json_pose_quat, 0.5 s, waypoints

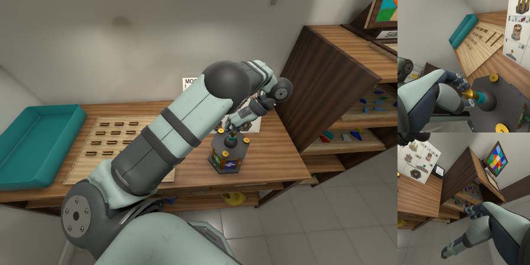R 404 -253 422, 1 0 -100, 100 0 1, 81, tips 13 -10 103, 18 89 104, 3 90 105, -11 90 102. L 484 119 236, -2 0 -100, 70 -71 -1, 24, tips 13 -20 104, 20 -56 105, 5 -58 106, -9 -36 46. Base. Head 33 53. Camera 117 39 683, 51 33 -80, 55 -84 0
{"right": {"position": [0.404, -0.253, 0.422], "rotation": [0.002, 0.707, 0.707, 0.002], "gripper": 0.081, "thumb": [0.013, -0.010, 0.103], "index": [0.018, 0.089, 0.104], "middle": [0.003, 0.090, 0.105], "ring": [-0.011, 0.090, 0.102]}, "left": {"position": [0.484, 0.119, 0.236], "rotation": [0.002, -0.925, -0.381, 0.008], "gripper": 0.024, "thumb": [0.013, -0.020, 0.104], "index": [0.020, -0.056, 0.105], "middle": [0.005, -0.058, 0.106], "ring": [-0.009, -0.036, 0.046]}, "base": [0.000, 0.000, 0.000], "head": [0.578, 0.920]}

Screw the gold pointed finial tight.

{"right": {"rotation": [0.003, 0.707, 0.707, 0.002]}, "left": {"position": [0.482, 0.120, 0.238], "rotation": [-0.001, -0.726, -0.688, 0.007], "gripper": 0.036, "thumb": [0.013, -0.015, 0.104], "index": [0.021, -0.063, 0.105], "middle": [0.005, -0.064, 0.106], "ring": [-0.009, -0.035, 0.050]}}
